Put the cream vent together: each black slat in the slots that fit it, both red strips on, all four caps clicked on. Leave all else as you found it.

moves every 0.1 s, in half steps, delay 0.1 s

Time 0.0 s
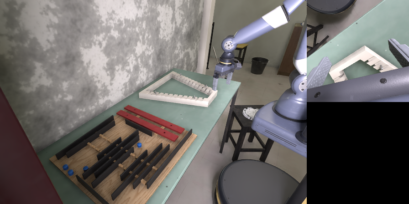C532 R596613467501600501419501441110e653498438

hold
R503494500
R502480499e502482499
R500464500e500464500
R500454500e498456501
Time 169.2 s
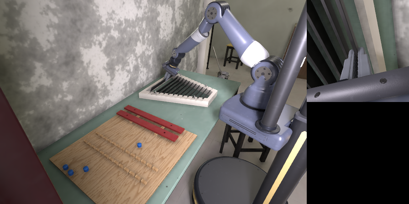C532 R524638547467591525425458552005e583522490

hold
hold
hold
R502498496
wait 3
R501502502501500502500
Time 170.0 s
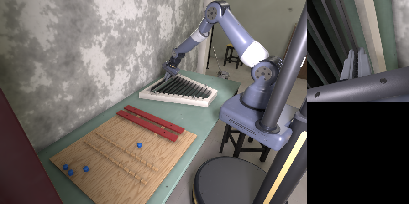C532 R524638546467591525425458552005e583521490

R500506503
R498510504
R497510502
R497508500
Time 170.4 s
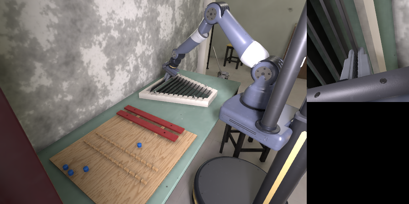C532 R523640547466591525426458552005e582523491

R496506498
R497506500
R498508501
R497512502
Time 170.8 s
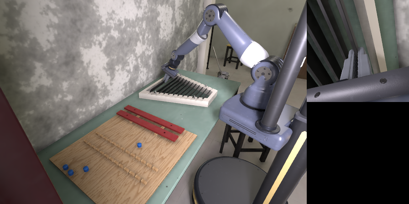C532 R522641547466591525426458552005e581524491

R497516505
R495518507498500501500
R494518505498498501500
R495516504
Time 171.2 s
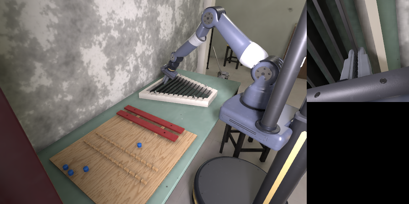C532 R521646548466591525426458552005e579529494

R497510502500500503500
hold
hold
hold
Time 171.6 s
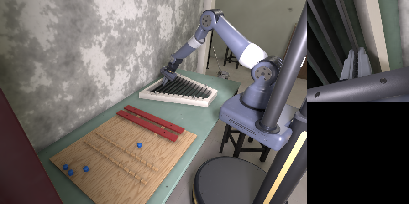C532 R520648549465591524426457552005e579530494

R503498500500500500510
R503498500500500500507
hold
hold
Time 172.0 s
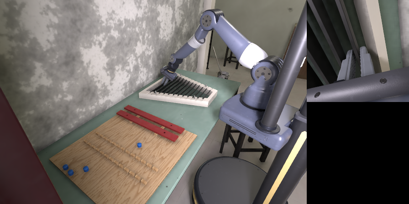C532 R520648549465591524426458552012e579530494

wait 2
R506484495
R513466490
R519450482500498500500
R520442471500496497539
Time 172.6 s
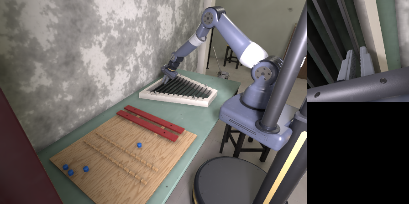C532 R522642547465591524426457551012e582525492

R511448450501488494500
R498458430501478494500
R487474416501470492500
R479484409501466489500
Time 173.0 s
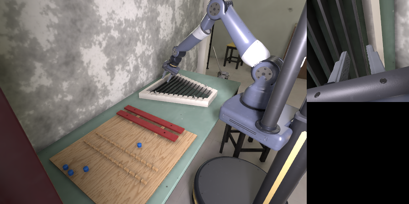C532 R522633536466592521419460542039e584517486

R475494407501466489500
R474498406501466489500
R472500404501464489500
R471498406501464489500
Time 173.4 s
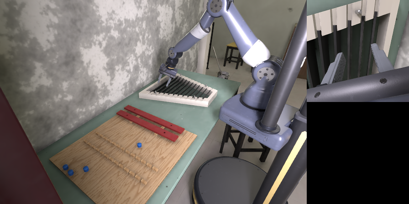C532 R517632516470594513407467519051e581513476

R472498407501464489500
R474498406501464489500
R474498406501464489500
R474498406501464489500
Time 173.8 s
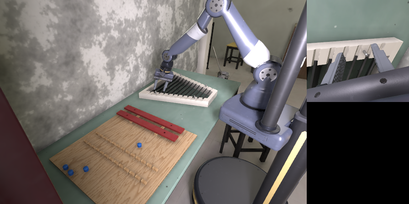C532 R510632495475597507403476492051e576511467

R472500407500466490500
R474500406500466490500
R474498406503464490500
R474498406503464490500
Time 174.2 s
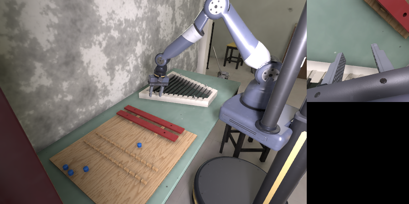C532 R504632475482598503407484467051e571512458

R473498409501464489500
R475498407501464489500
R475498407501464489500
R475500410501464489500
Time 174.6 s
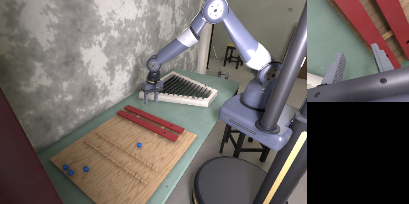C532 R498632455490599501418492443051e566515448

R475504415500466490500
R476510419501470492500
R482524433501474492500
R485536446499478493500
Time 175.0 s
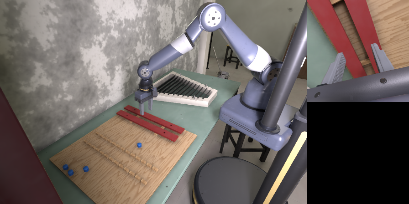C532 R492634437498600501434499425051e561520438

R491538469500488497500
R497530487500496500500
R502516499
hold
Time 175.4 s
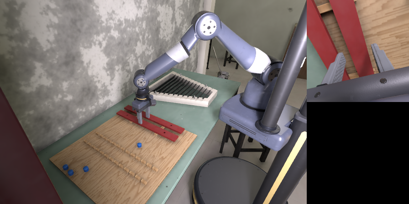C532 R491642431500600501440501420051e556527434

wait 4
R501498502
hold
hold
hold
R503512500
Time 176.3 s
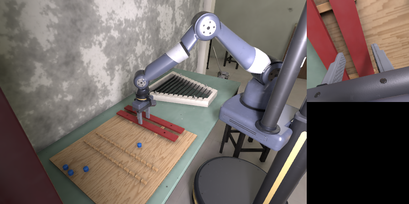C532 R491642432500600501440501420051e555528434

R503526500
R503530500
R500524500
R503514500
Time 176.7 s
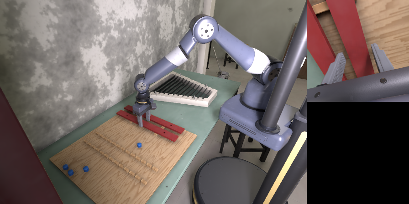C532 R491648432500600501440501420051e553531434

R503504500
hold
R500498500500500500460
R500498500500500500460
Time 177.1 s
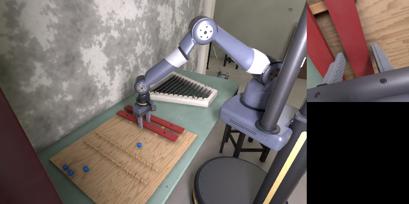C532 R491649432500600501440501420046e553532434

R503498500500500500460
R503498500500500500462
hold
hold
R503482500
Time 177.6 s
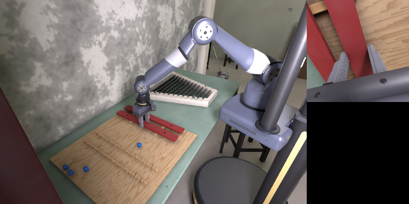C532 R491649432500600501440501420037e553532434

R503464500
R504446502
R508436507500498500500
R519436523500496500500
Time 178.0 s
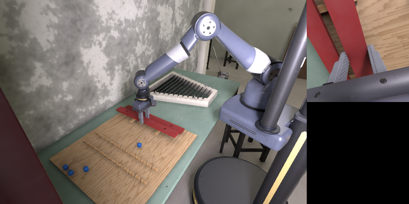C532 R491639432500600501441501419037e557525434

R532446543500494500500
R544460562500490500500
R551474574500488500500
R558486582500488500500
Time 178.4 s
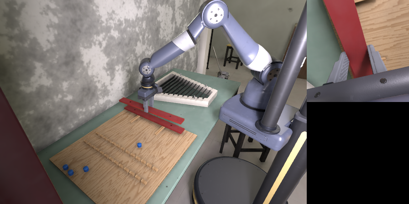C532 R498630442500600500446500416037e563518439

R560492585500488500500
R560494585502488499500
R561494587502486499500
R564496587500486500500
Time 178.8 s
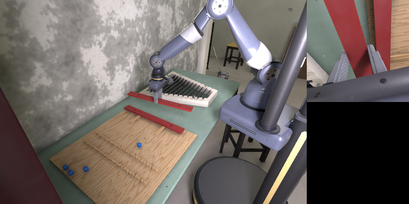C532 R511629461500600500454500411037e570511448

R561496587500488500500
R561496587502488499500
R560498585502486499500
R558502579500488500500
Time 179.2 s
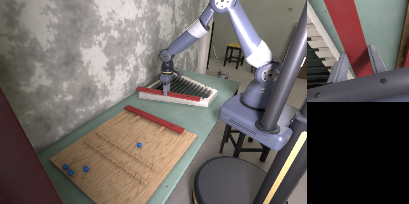C532 R525628482501600500464500407037e578507460

R554506574500490500500
R548516567502490499500
R538528551502492499500
R524532530
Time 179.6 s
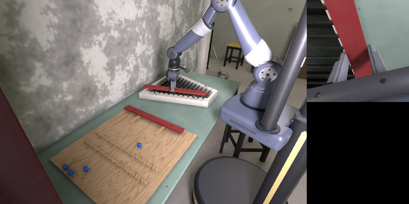C532 R535632496501600500471500404037e581508468

R509528511
R503516500
hold
R502498499
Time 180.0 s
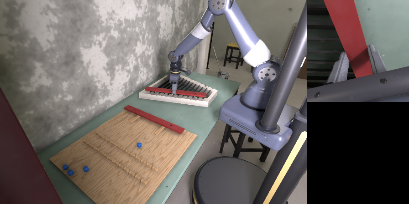C532 R536636497501600500471500404037e580510470

hold
hold
R502502499
R502506499500498503500
R502508499
